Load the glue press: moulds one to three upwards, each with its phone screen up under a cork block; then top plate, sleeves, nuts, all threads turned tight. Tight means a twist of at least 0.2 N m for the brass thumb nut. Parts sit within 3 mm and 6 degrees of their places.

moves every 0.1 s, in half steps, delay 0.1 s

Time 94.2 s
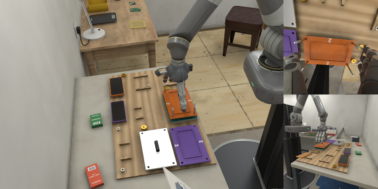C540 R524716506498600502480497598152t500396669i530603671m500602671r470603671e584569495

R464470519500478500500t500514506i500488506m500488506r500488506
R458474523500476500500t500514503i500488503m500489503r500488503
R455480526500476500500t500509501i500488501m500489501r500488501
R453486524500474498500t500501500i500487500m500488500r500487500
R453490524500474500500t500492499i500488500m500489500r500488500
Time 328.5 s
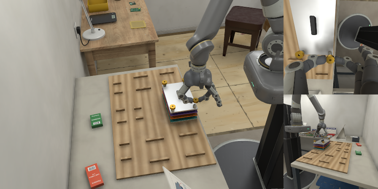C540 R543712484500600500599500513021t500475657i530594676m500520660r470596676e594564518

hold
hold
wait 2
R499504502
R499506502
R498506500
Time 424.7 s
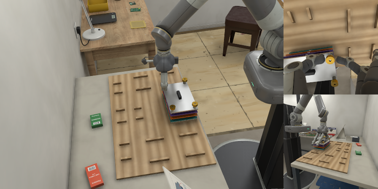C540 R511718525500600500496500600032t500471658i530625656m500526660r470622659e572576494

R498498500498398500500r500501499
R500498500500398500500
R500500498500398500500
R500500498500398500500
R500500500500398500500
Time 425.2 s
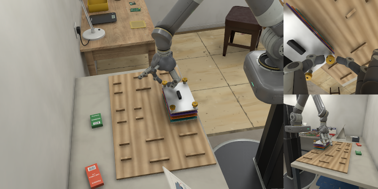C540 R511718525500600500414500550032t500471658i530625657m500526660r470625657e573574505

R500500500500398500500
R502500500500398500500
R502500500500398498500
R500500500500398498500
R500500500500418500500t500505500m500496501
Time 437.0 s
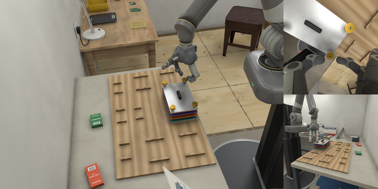C540 R536712529500600500440500580029t500472657i530622660m500524659r470622659e591565504

R500518500t500499501
R500514500i500503497
R500510500
R500508500
R500506500i500504496
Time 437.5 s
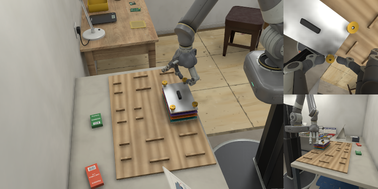C540 R536717529500600500440500580031t500472658i530622660m500526660r470625657e587567504

R500504500
hold
R500500500
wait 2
Rt500505500i500503497m500495500
hold
Rm500495500
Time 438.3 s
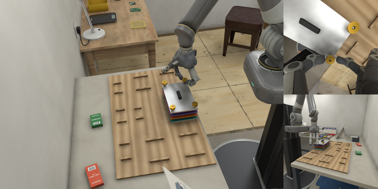C540 R536717529500600500440500580028t500474658i530622660m500524660r470625657e586567504

Rt500498500i500503497m500495500
R500500500500502500500t500498500m500495500
R500500500500508500500t500499500m500500501
R500500500500542500500t500503498i500502498m500495497r500497502
R502500500500578500500t500507497i500499501m500490495r500494505
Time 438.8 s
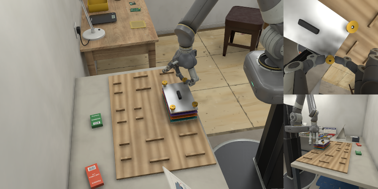C540 R536717529500600500446500584023t500474658i530621661m500520660r470625657e586567503

R502500500500594500500t500510495i500495504m500486492r500493506
R502500500500596500500t500508496i500493505r500492506
R502500500500596500500t500509496i500492506m500485493r500492506
R502498500500596500500t500509497i500492505r500492506
R502498500500596500500i500492505r500492505
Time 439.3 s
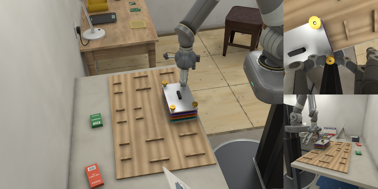C540 R536718529500600500532500595018t500476657i530612667m500518659r470614666e584568496

R501500498500594500500i500493504m500486493r500492505
R500500498500594500500t500509496i500493504r500492505e488516452
R500500498500596500500i500493504r500492505
R500500498502596500500i500494503r500492504
R500500498502596500500
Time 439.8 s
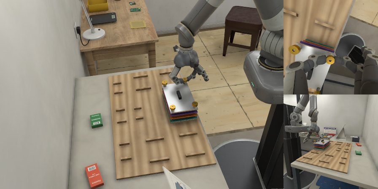C540 R536718529500600500595500531018t500477657i530601674m500518659r470601673e581572485

R500500498500596500500
R500500500500588500500t500507497i500498501m500489495r500498501
R500500500500552500500t500502499i500501500m500496498r500501500
R500500500500518500500t500499500m500501500
Rt500498500m500502500
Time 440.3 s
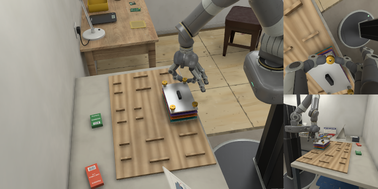C540 R536717528500600500592500461020t500476657i530599675m500519660r470598675e578579472

Rt500497500m500503500
Rt500496500m500503500
R500500500t500495501i500512492m500506500r500513492
Rt500498500i500514491m500504500r500519488
Ri500516490r500520487
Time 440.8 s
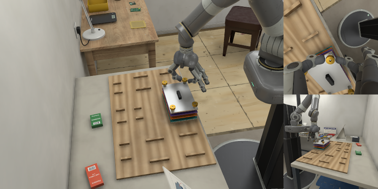C540 R536718528500600500592500461030t500471658i530605671m500525660r470605672e578579472

Ri500515489r500514490
R500500500500498500500i500511491r500508493
R500500500500468500500i500505495r500504496
R500500502500428500500i500505496r500503497
R501500504500408500500i500503497r500503497
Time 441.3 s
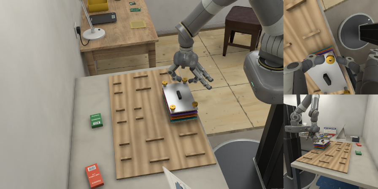C540 R536718528500600500598500478031t500471657i530619662m500526660r470620661e579578474

R500500502500406500500r500503497
R500498500500406500500i500505496r500503497
R500498500500406500500i500505496r500503497
R499500502500406500500r500503497
R498500500500406500500i500503497r500503497
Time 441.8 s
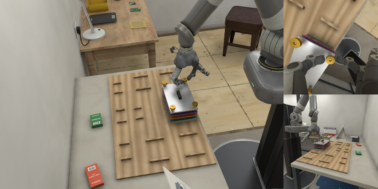C540 R536718529500600500576500565031t500471657i530622659m500526660r470618663e582571487

R500500500500406500500i500502498r500503497
R500500500500406500500
R500500500500408500500r500505496
R498498500498408500500r500506495
R500500500500406500500r500505496
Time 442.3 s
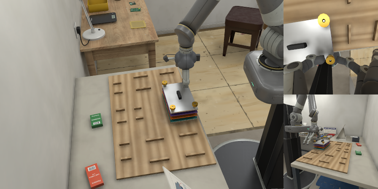C540 R536718529500600500495500600031t500471657i530625657m500526660r470617664e585568497

R500500500500410500500t500503501m500497500r500507494
R500500500500440498500t500505501m500495500
Rm500495500r500504496
Rt500504500m500495500
Rt500498500m500495500
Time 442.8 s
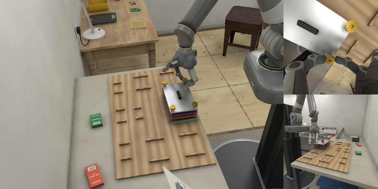C540 R536718529500600500444500583023t500475658i530625657m500521660r470624658e586567503

Rm500499500
R500500500500504500500t500505497i500498502m500492496r500498502
R502500500500534500500t500513493i500493506m500481489r500494505
R502500500500572500500t500519490m500473482r500493506
R502500500500590500500i500492506r500492506
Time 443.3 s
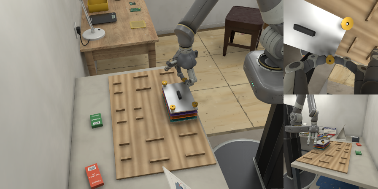C540 R536718529500600500461500592018t500476657i530621660m500518659r470621660e585567502

R502498500500592500500t500518491i500492506m500472483r500492506
R502498500500592502500i500492506r500492506
R502498500500594500500i500492505r500492505
R500498500500594500500i500492505r500492505
R500500500500592500500i500492505r500492505
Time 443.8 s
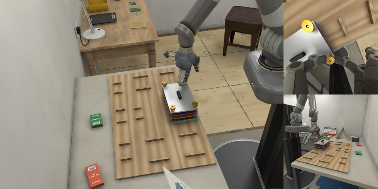C540 R536718529500600500548500587017t500477657i530609669m500518659r470609669e584569494

R502498500500592500500i500492505r500492505
R500498498500592500500i500493504r500492504
R500500498502592500500
R500500500502592500500r500496502
R500498500500594500500i500498500r500496502
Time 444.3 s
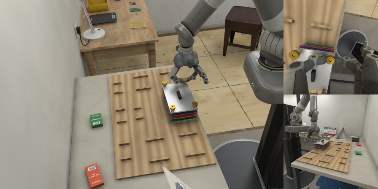C540 R536718529500600500599500516017t500477657i530599675m500518659r470598675e581573483

R500498498500590500500t500515492i500499500m500476486r500497501
R500500500500560500500t500506497m500489495r500500499
R500500500500522500500t500499500i500502500m500499500r500503499
R500500500500504500500t500498500m500501500r500503499
R500500500t500497500m500502500
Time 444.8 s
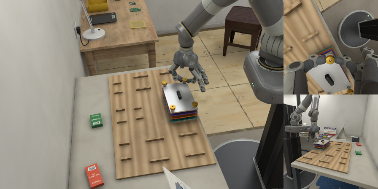C540 R536718528500600500593500462020t500476658i530599675m500519660r470597675e578578473

Rt500496500m500503500
Rt500495500i500510494m500506499r500511494
Ri500513492m500506500r500517490
Rt500499500i500513492m500504500r500516490
Ri500511492r500515489
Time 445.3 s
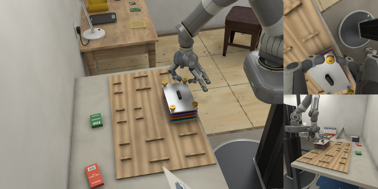C540 R536718528500600500593500462031t500471658i530609669m500525660r470610668e578578473

Ri500509493r500511491
R500500500500470500500i500508493r500508493
R500500502500430500500i500507493
R500500502500410500500i500505495r500502498
R500498502500406500500i500504497
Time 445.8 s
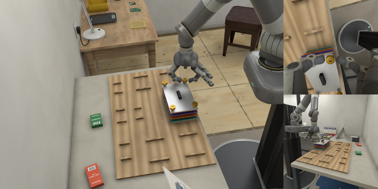C540 R536718529500600500600500496032t500471658i530622659m500526660r470623658e579576477

R500498500500404500500
R498500500500404500500r500501500
R499500502500406500500
R499500502500406500500
R500500500500406500500
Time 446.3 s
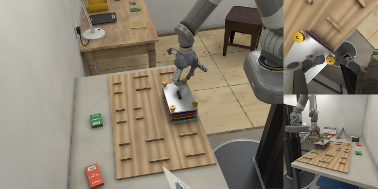C540 R536718529500600500563500578032t500471658i530625657m500526660r470625656e583570490

R500498500498406500500
R500500500498406500500
R500500500500406500500
R500500500500406500500
R498498500500404500500
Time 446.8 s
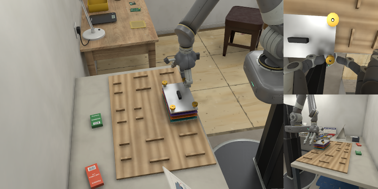C540 R536718529500600500476500597032t500471658i530625657m500526660r470625657e585568500

R498500500500406500500
R500500498500408500500t500502500m500499500
R500500498500436500500t500505500m500495500
R500500500500474500500
Rt500504500m500495500
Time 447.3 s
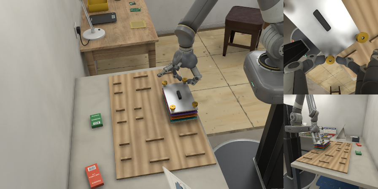C540 R536718529500600500416500554027t500474658i530625657m500524660r470625657e587567506

Rt500498500m500495500
Rm500495500
R500500500500504500500t500500499m500498499
R502500500500532498500t500509496i500497502m500488493r500497502
R502500500500570500500t500515493i500494506m500478486r500494506
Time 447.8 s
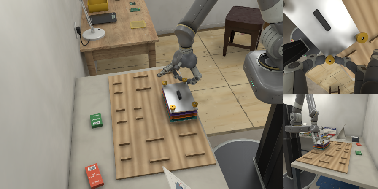C540 R536718529500600500418500557022t500474657i530625657m500519660r470625657e587567506

R502500501500590500500t500517491i500493506m500473482r500491508
R502498501500594500500t500516492i500492506m500474484r500491507
R502498500500594500500t500517492i500492506m500473484r500492506
R502498500500594500500i500492506r500493505
R502498500500596500500t500517491i500492505r500495503
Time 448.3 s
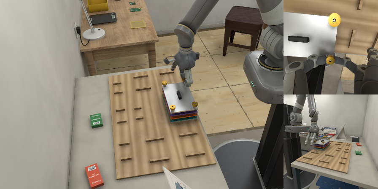C540 R536718529500600500491500600017t500477657i530613666m500518659r470612668e585568500

R502498500500594500500i500492505r500496503
R502500500500594500500i500492505m500472483r500496502
R502500500500594500500i500492504r500496502
R502498500502594500500i500494503r500499500e492514452
R502498500502594500500
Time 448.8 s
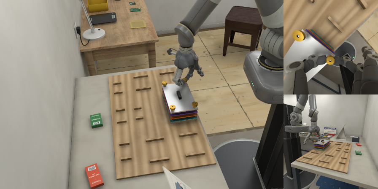C540 R536718529500600500574500568017t500477657i530601674m500518659r470601675e583570492

R500500498500594500500i500496502r500508495
R500500498500594502500
R500498498500594500500
R500498498500592500500t500515492i500498501m500475485
R500500500500564500500t500507497i500499500m500488494r500501499
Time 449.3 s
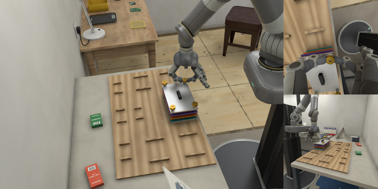C540 R536718528500600500598500483017t500477657i530596676m500518659r470604673e580576478

R500500500500526500500t500499500i500501499m500499500r500499501
R500500500500506500500t500498500i500502499m500501500
Rt500497500m500502500
R500500500t500496500m500503500
Rt500495501i500510495m500506500r500508495
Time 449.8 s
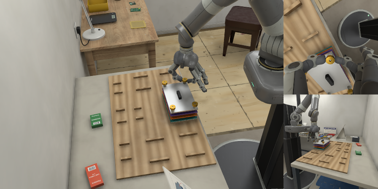C540 R536718528500600500593500462023t500474657i530597675m500521660r470603673e578578473

Rt500496500i500517490m500506499r500511493
Rt500499500i500518489m500504500r500516488
Rt500501500i500515489m500501500r500511491
Ri500511491r500509493
R500500500500478500500r500507494
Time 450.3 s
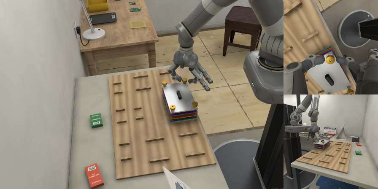C540 R536718528500600500593500462032t500471657i530618662m500526660r470618662e578578473

R500500500500438500500i500505496
R500500502500412500500
R501500504500406500500
R500498502500404500500
R500498500500404500500
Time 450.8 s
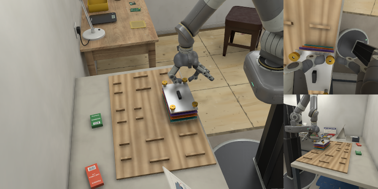C540 R536718529500600500596500530031t500472658i530625657m500526660r470624657e580574482

R498500500500406500500
R498500500500406500500
R500500500500404500500
R500500500498406500500
R500500500498406500500
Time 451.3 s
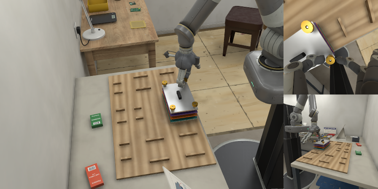C540 R536718529500600500533500594031t500472658i530625657m500526660r470624657e584569494

R498498500500406500500
R500500500500404500500
R500500500500406500500
R500500500500428500500t500505500m500495500
R500500500500468500500
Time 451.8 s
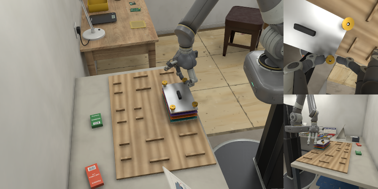C540 R536718529500600500447500585031t500472658i530625657m500526660r470624657e586567502

Rm500495500
Rt500498500m500495500
Rm500495500
Rt500502499m500495498r500499501
R500500500500522500500t500510495i500496503m500485491r500495504
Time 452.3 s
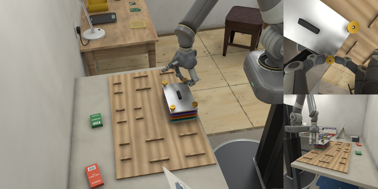C540 R536718529500600500441500581022t500474658i530625657m500519660r470624657e586567504

R502500500500560500500t500517491i500493506m500476484r500493506
R502500500500584500500t500517491i500493506m500475483r500492506
R502498500500592500500t500518491i500492506m500473484r500492506
R502496500500592500500i500492506r500492506
R500498500500590500500i500492506r500492505
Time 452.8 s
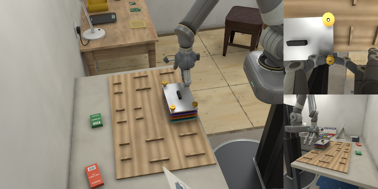C540 R536718529500600500503500600017t500477657i530615665m500518659r470614665e585568499

R500498500500590500500i500492505m500473483r500492505
R500498500500592500500i500492505r500492505
R500498500500590500500i500495503r500492505
R500498500500590500500i500494503r500492505
R500498500500578500500
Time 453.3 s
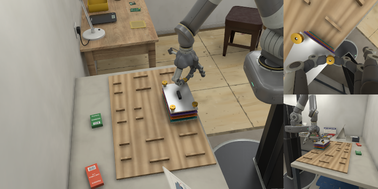C540 R536718529500600500579500562017t500477657i530605672m500518659r470602673e582570490

R500498500500556500500
R500498500500542500500i500496502r500499500
R500498500500536500500
R500498500500528500500i500496502
Rr500498501
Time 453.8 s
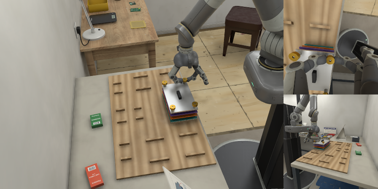C540 R536718529500600500598500519017t500477657i530598675m500518659r470598675e581573483

hold
R500500500500504500500
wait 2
Rt500509496i500499500m500485493
Rt500500499i500501500m500499500
Rt500498500i500501500m500501500
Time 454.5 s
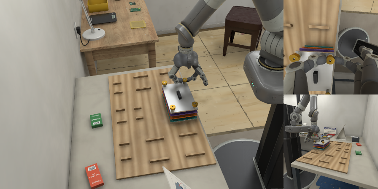C540 R536718529500600500599500516018t500477657i530595676m500518660r470596676e581573483

R500500500t500497500m500502500
Rt500497500i500499500m500502500
Rt500494500i500507496m500507500r500508496
Rt500494500i500515491m500508499r500517490
Rt500497501i500517490m500506500r500521487
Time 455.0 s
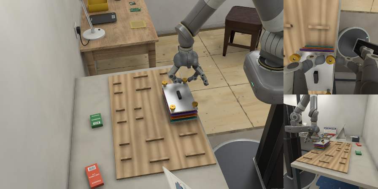C540 R536718529500600500599500514029t500472657i530600674m500524660r470600674e581573482

Ri500516489m500502500r500519487
Rt500501500i500514490r500512490
Rt500501500i500510492r500507494
Ri500506495r500504496
Ri500503497r500503497
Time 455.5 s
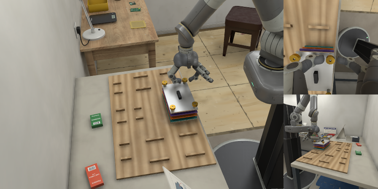C540 R536718529500600500599500514035t500470658i530622659m500528660r470620661e581573482

Rr500505496
Rr500503497
R502496500500498500500
R501488498500496500500r500505496
R504478493500492500500r500505496
R509468487500488500500
